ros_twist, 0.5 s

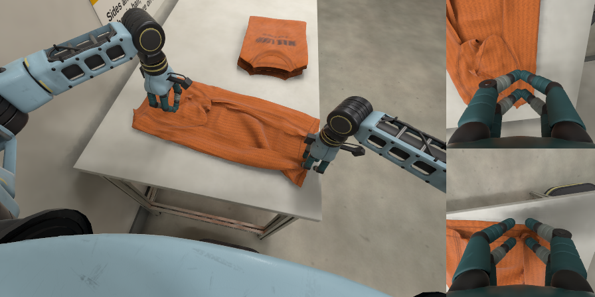R 445 -196 830, 0 0 -100, -99 14 0, 15, tips 19 -16 131, 19 15 131, -19 16 131, -19 -16 131. L 488 253 936, 0 0 -100, -98 20 0, 0, tips 18 5 130, 19 -5 131, -19 -3 131, -19 6 131. Base. Head 12 60. Camera 119 14 1399, 48 10 -87, 20 -98 0

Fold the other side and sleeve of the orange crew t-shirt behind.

right_twist: {linear: {x: 0.015, y: -0.004, z: 0.041}, angular: {x: 0.00, y: 0.00, z: 0.00}}
right_gripper: {position: 0.019}
right_thumb: {thumb_x: 0.000, thumb_y: 0.000, thumb_z: 0.000}
right_index: {index_x: 0.000, index_y: 0.000, index_z: 0.000}
right_middle: {middle_x: 0.000, middle_y: -0.004, middle_z: 0.001}
right_ring: {ring_x: 0.000, ring_y: 0.003, ring_z: 0.001}
left_twist: {linear: {x: 0.000, y: 0.000, z: 0.000}, angular: {x: 0.00, y: 0.00, z: 0.00}}
left_gripper: {position: 0.001}
left_thumb: {thumb_x: 0.000, thumb_y: 0.000, thumb_z: 0.000}
left_index: {index_x: 0.000, index_y: 0.000, index_z: 0.000}
left_middle: {middle_x: 0.000, middle_y: 0.000, middle_z: 0.000}
left_ring: {ring_x: 0.000, ring_y: 0.000, ring_z: 0.000}
cmd_vel: {linear: {x: 0.000, y: 0.000}, angular: {z: 0.000}}
head: {pan: 0.00, tilt: 0.00}
